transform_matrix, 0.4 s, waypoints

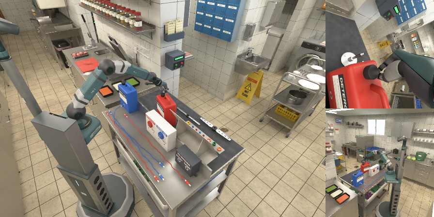R 622 -403 277, -6 -29 -95, 97 -24 1, 0, tips 6 45 123, 16 59 127, 7 44 74. Base. Camera -549 -802 1138, 72 26 -64, 34 -94 1
matrix: 0.232 0.971 -0.061 0.622 0.926 -0.239 -0.293 -0.403 -0.299 0.012 -0.954 0.277; gripper: 0.000; thumb: 0.006 0.045 0.123; index: 0.016 0.059 0.127; middle: 0.007 0.044 0.074
base: 0.000 0.000 0.000

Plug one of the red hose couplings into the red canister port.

matrix: 0.238 0.969 -0.073 0.631 0.925 -0.249 -0.287 -0.413 -0.296 0.001 -0.955 0.275; thumb: 0.018 0.068 0.110; index: 0.023 0.026 0.110; middle: 0.007 0.044 0.069
base: 0.000 0.000 0.001
